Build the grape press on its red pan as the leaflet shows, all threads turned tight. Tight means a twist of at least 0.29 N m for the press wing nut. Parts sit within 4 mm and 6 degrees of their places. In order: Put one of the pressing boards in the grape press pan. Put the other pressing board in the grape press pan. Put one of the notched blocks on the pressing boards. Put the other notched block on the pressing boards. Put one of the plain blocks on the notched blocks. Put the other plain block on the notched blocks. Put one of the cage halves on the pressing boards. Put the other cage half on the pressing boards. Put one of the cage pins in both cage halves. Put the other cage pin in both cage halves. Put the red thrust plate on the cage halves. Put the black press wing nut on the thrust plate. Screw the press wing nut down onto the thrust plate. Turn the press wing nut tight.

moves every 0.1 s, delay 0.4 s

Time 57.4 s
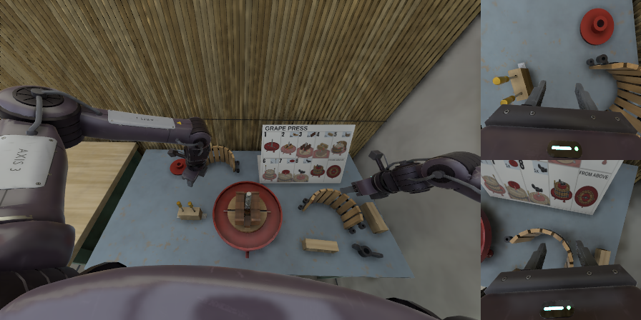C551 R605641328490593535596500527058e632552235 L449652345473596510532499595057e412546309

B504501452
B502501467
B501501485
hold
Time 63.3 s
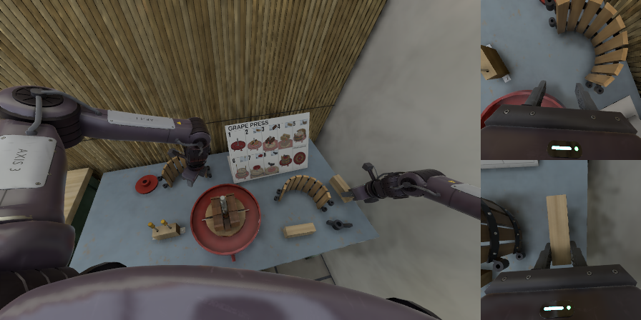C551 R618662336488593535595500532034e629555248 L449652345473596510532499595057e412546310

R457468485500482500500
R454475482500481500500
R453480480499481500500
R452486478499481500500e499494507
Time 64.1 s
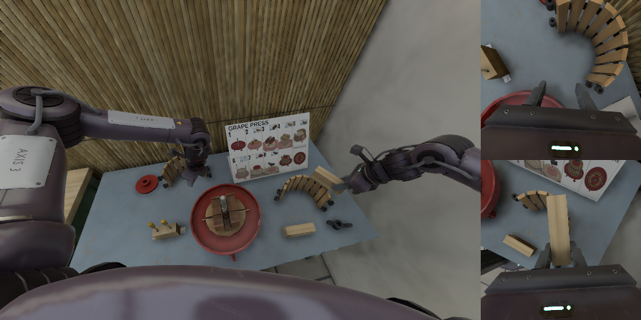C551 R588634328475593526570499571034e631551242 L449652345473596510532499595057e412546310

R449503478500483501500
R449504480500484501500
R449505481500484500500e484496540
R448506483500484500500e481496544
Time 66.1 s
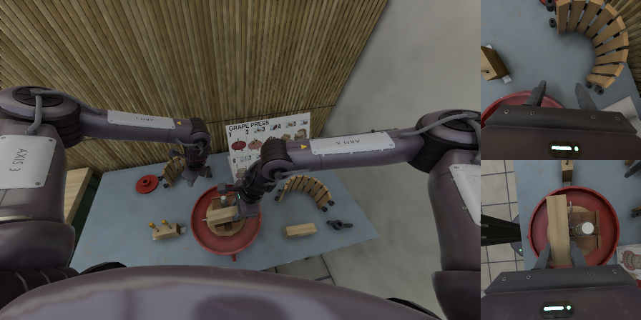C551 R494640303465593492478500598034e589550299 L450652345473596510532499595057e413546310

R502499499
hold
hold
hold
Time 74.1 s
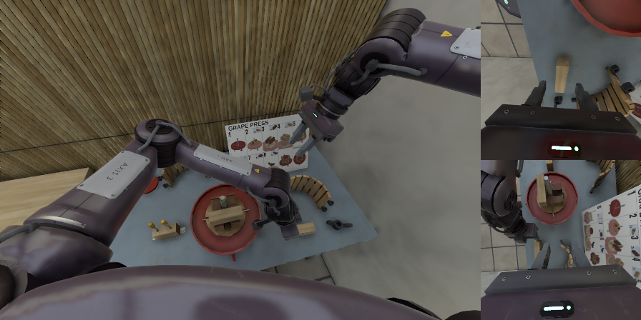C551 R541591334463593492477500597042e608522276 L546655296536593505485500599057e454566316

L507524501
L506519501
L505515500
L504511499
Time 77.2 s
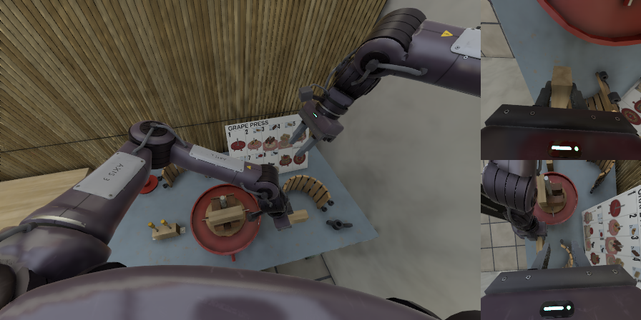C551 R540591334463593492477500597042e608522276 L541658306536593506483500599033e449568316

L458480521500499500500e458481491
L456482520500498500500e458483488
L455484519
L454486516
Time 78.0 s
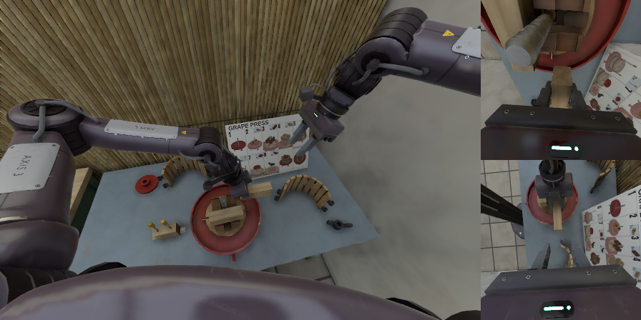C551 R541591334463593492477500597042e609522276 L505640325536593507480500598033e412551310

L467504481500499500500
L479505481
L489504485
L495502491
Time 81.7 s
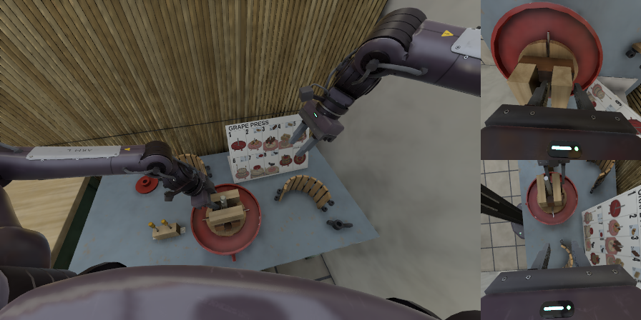C551 R541591334463593492477500597042e609522276 L476646318536593509478500597050e386553289

L471489531500499501500
L468494536500499501500
L466496536
L467498536500499502500e501494503
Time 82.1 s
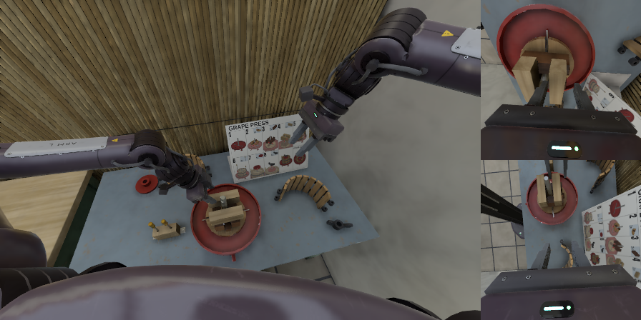C551 R541591334463593492477500597042e609522276 L474636321536593509477500597050e383550286

L467499535500498502500
L468500536500498502500
L468502536499498502500
L468504536499498502500
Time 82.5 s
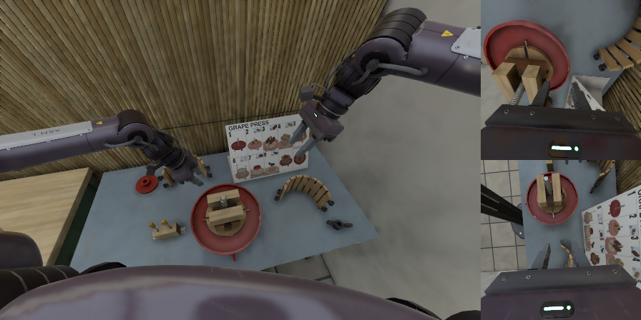C551 R541591334463593492477500597042e609522276 L460633336535593509476500597041e382549282

L468505536500498502500
L468506536500498503500
L469506535500498503500
L473504531500498503500
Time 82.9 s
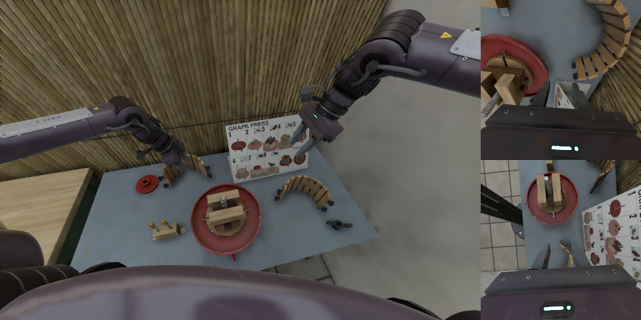C551 R541591334463593492477500597042e609523276 L446634352532594509473500596041e384547286

L476503527499498502500
L482501520500498502500
L488500513500498502500
L494499505
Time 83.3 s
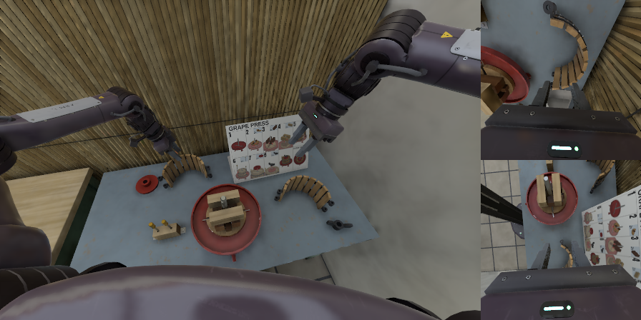C551 R541591334463593492477500597042e609523276 L430637370528595508470501595041e392548295

hold
hold
hold
hold
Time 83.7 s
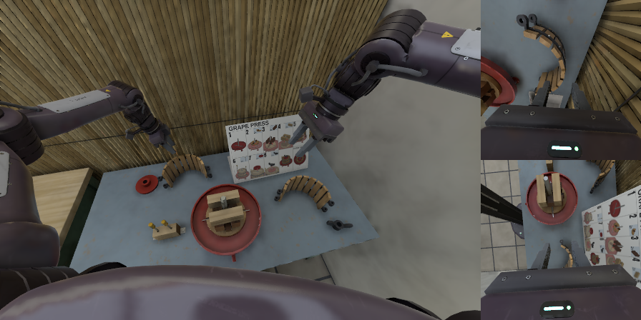C551 R541591334463593492477500597042e609523276 L423638378526596508468501595041e397548300

hold
hold
hold
hold
L503506499
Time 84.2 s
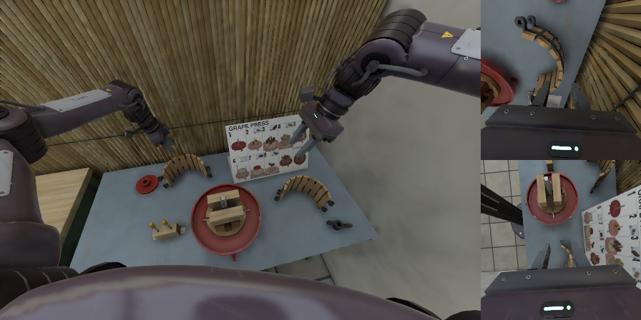C551 R541591334463593492477500597042e609523276 L422638378526596508467501595041e397548300

L505515500
L506524501
L507530502501500500500
L508531501
L507529500
L507524500
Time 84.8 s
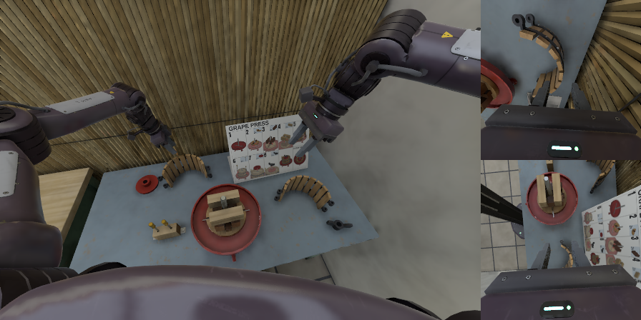C551 R541591334463593492477500597042e609523276 L423641379526596508468501595041e399549301

L506519500
L505515500
L503511499
L502506499
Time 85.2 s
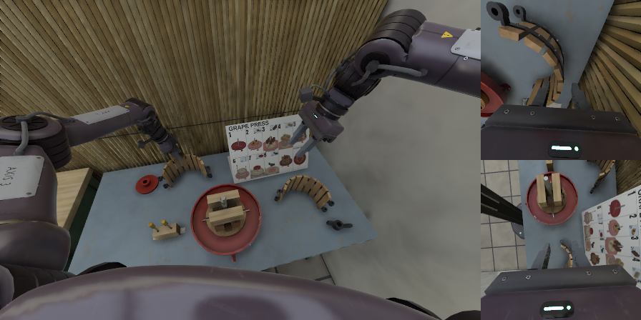C551 R541591334463593492477500597042e609523276 L426655380526596509468500595041e402556304

hold
hold
L501499498500500501460
hold
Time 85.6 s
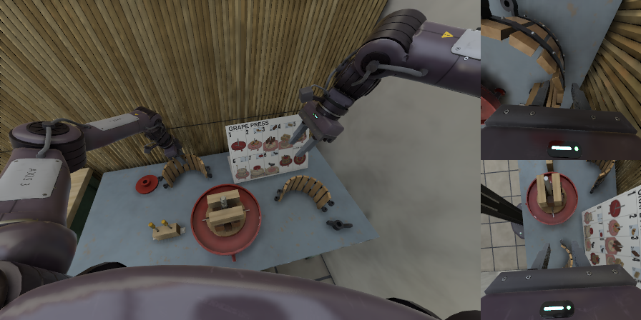C551 R541591334463593492477500597042e609523276 L428662380526596509468500595041e406561306

hold
hold
L500498498
hold
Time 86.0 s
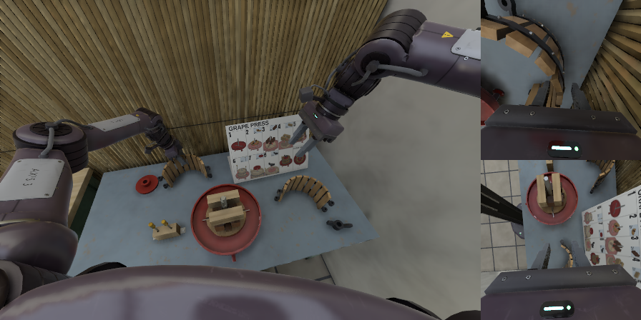C551 R541591334463593492477500597042e609523276 L428663381525596509467500595041e406561306

hold
hold
hold
hold
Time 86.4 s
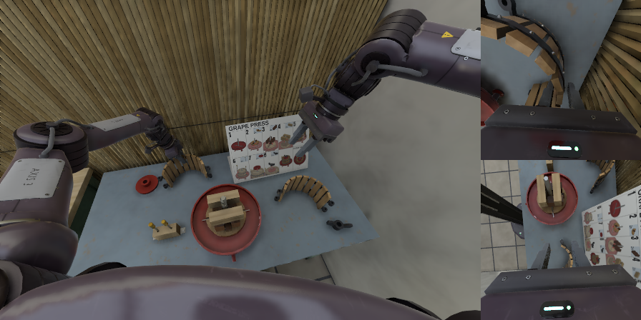C551 R541591334463593492477500597042e609523276 L428663381525596509468500595019e406561306

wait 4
L500491498
L502482497
L510473494
L520470489500501499500
L529469485500503499500e494483497
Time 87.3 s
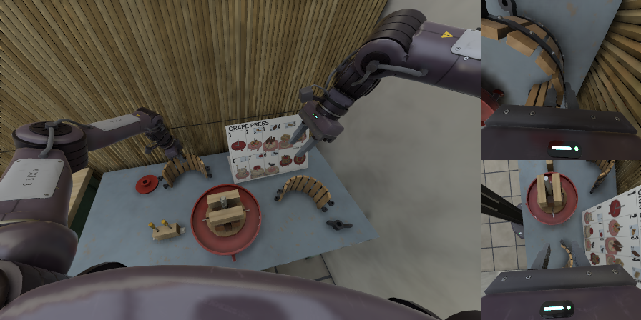C551 R541591334463593492477500597042e609523276 L428663381525596509468500595013e406561306

L536470483499503500500e499484500
L539472481499503500500e500486501
L539475479500503500500
L539480475500503500500
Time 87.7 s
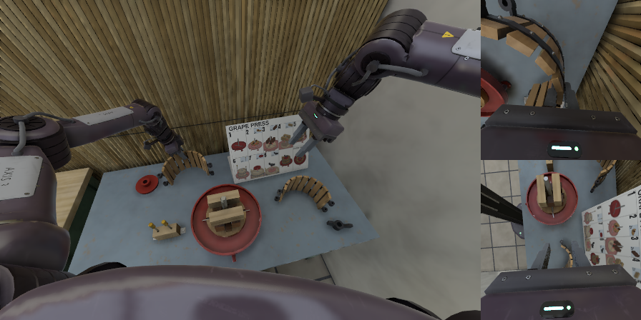C551 R541591334463593492477500597042e610523276 L436650377526596509469499595013e401553302

L538485470499503499500
L537489468499503499500
L535494465
L534498463500501500500
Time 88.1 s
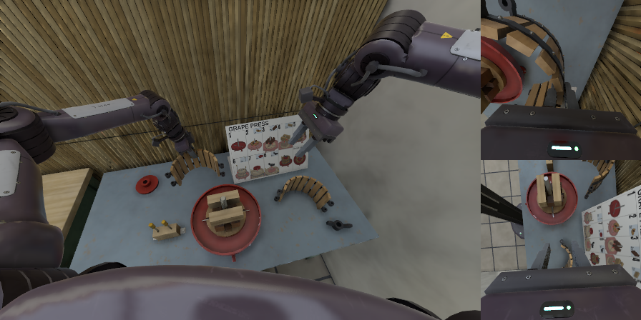C551 R541592334463593492477500597042e609523276 L452641368525596508473499596013e399549301

L532502463500502500500
L529503466
L524504471499501499500
L517503478
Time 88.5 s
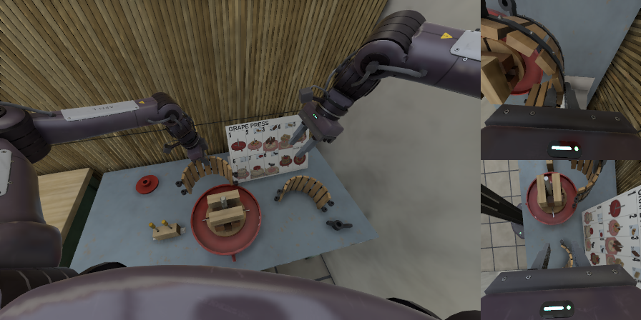C551 R541591334463593492477500597042e609523276 L468638354526596507476499597013e398549300

L511502484
L506500492
hold
L500498499
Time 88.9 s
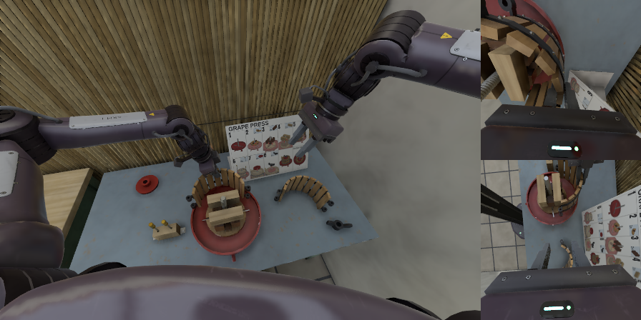C551 R541591334463593492477500597042e609523276 L478640343526596507478499597013e399550301

hold
hold
hold
L500505498499500500500
L500513498
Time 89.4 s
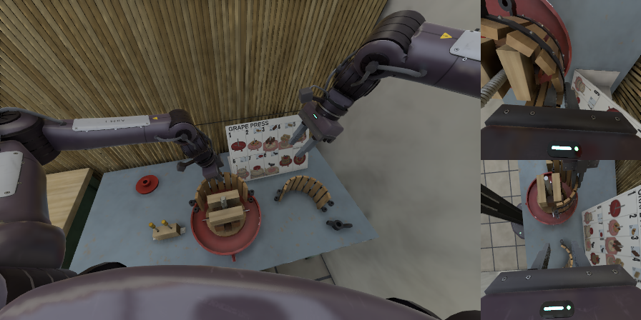C551 R541591334463593492477500597042e609523276 L480641340526596507478499598013e400551302

L500515498499501500500e506503504
L500512498
L501507497
L501504494
L501501493
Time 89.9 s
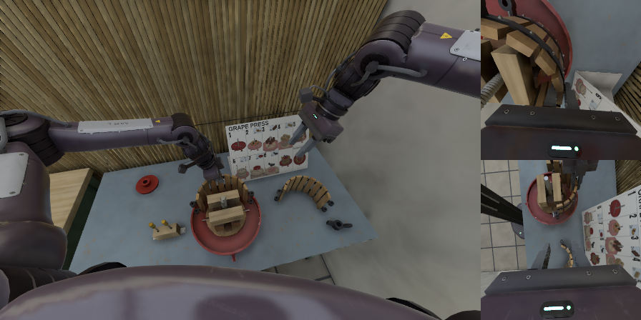C551 R541591334463593492477500597042e609523276 L480645340526596506478500598013e400552303

L501499491
L501499490
L502499491
L502500491
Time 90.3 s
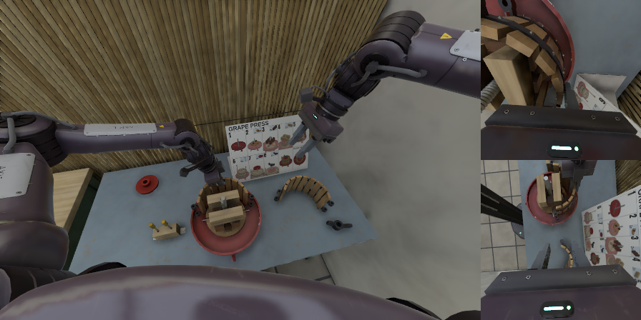C551 R541592334463593492477500597042e609523276 L481649338526596506479500598013e401553303

L501500492
L501500494
hold
L500500498
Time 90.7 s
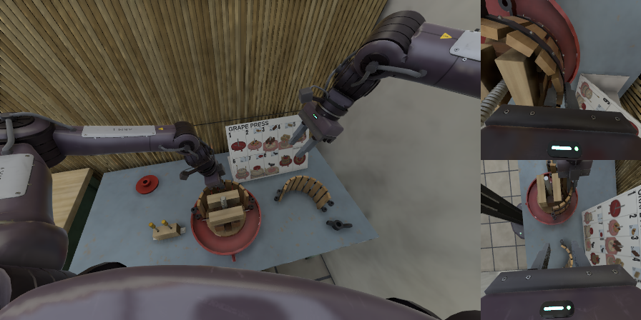C551 R541592334463593492477500597042e609523276 L482649335526596506479500598013e400554303

hold
L500500498500500500517
hold
hold
hold
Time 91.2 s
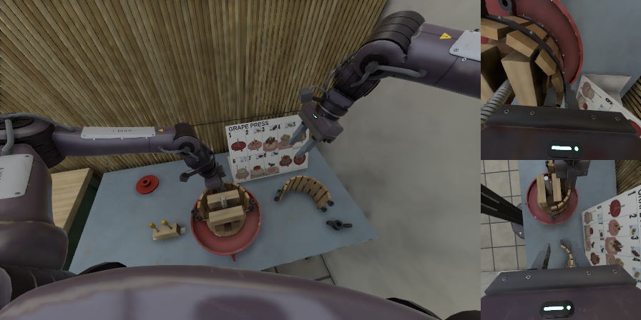C551 R541592334463593492477500597042e609523276 L482649334526596506479500598013e400554303

hold
hold
hold
hold
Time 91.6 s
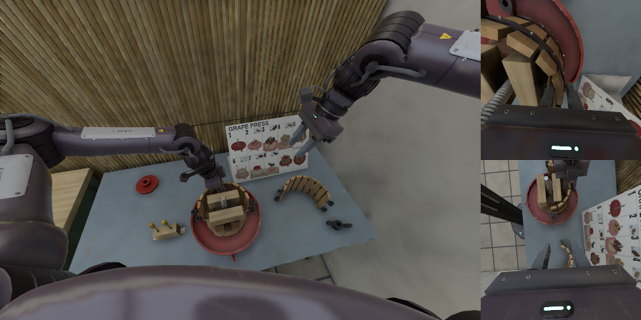C551 R541592334463593492477500597042e609523276 L482649334526596506479500598030e400554303

hold
hold
L499500500
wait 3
R507506500500503497500 L500490499
R514513502501506495500 L500479499
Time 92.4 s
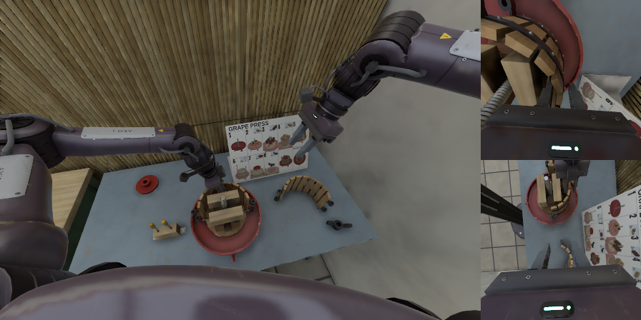C551 R541592334463593492477500597042e609523276 L482649334526596506479500598030e400554303

R522521503502508492500 L499468498500501501500
R529527504502511490500 L497461497499502502506
R533530505501513488500 L488465495499507505500
R534531505500513487500 L480474493499513508500
R534531505500513487500 L476482492499515509500
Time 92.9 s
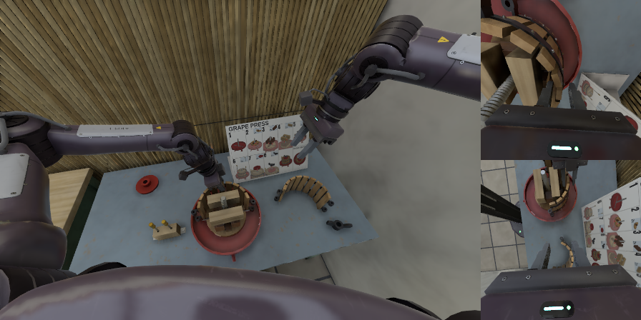C551 R544594335467594494482500598042e610523276 L482645334526596506479500598030e400552302

R534531505500514487500 L475487492499516510500e503480499
R534531504499514487500 L475491492500516510500e506477499
R534530504498514487500 L475493493501515510500e506477498
R534530504497514487500e486506517 L474496493501515510500e504479497
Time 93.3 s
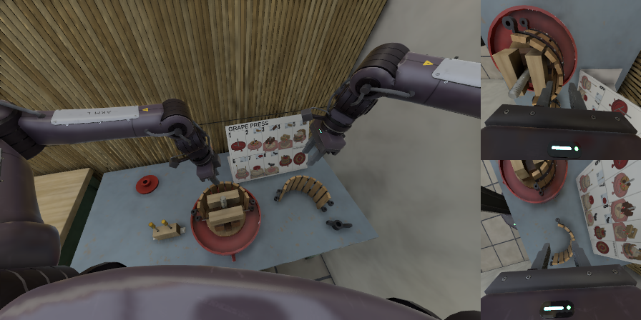C551 R557607338483598500500500600042e611526276 L477631333520598503489500599036e398545301

R533529503497513487500 L473498493501515509500e503486497
R530526503497512488500 L473499493502515509500e499491496
R527523502497511490500 L471501493503515509500e498489494
R521518501497508493500 L469502492504516509500e498488492
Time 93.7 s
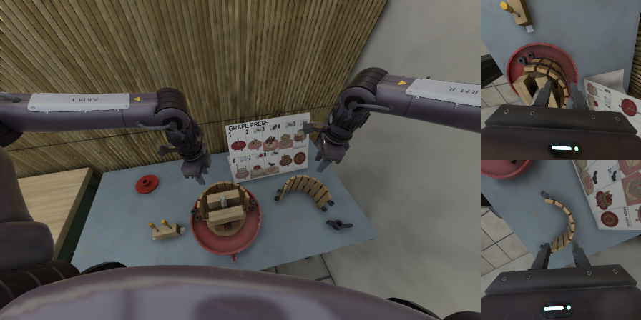C551 R573621340502600499521500598042e609529280 L466625330505600500513500599036e398535299

R514512500498505495500 L468503491504515509500
R506505499500503497500 L468503490504513508500
L470502490504512507500
R499499498500500500500 L476500492503509505500
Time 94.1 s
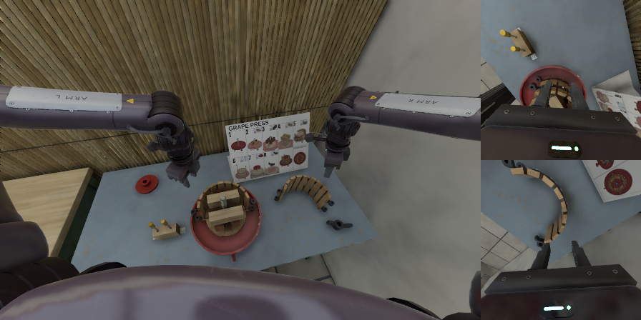C551 R586633342519598492539500592042e603533287 L454625327492600503536500593036e397529296

R500499499 L482500494502506503500
L491500497501503502500
hold
hold
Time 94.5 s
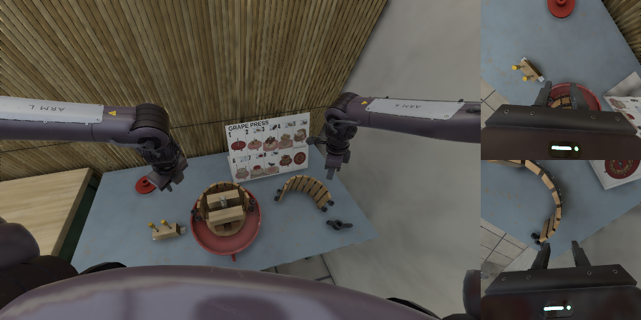C551 R590637342523597489544500590042e601535289 L440627323481597512555500584036e391528289

hold
hold
hold
L499499498
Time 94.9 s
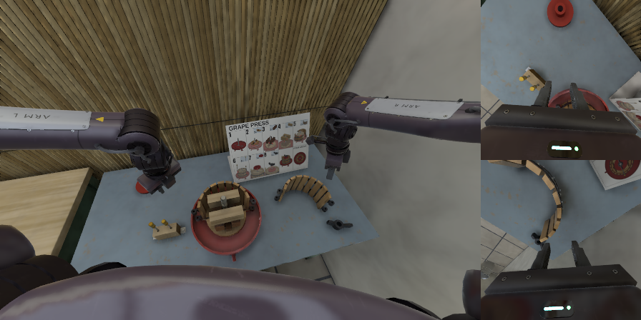C551 R590637342523597489544500590042e601535289 L435627322479597515559501580036e389530287

R501499499
hold
hold
hold
